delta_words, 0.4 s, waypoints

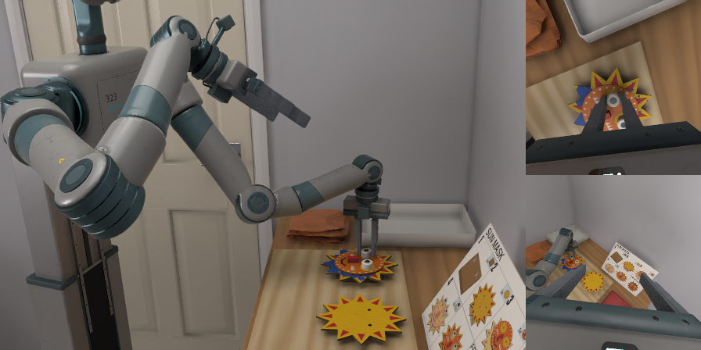R 30 272 1115, 74 63 25, 41 -12 -90, 128. L 264 804 1562, 0 100 0, 94 0 -35, 31. Base. Camera 861, -2 33 94, 100 5 0

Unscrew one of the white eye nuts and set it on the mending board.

R away 1 tipaway 0 L up 1 ccw 58 close 7 B500500500
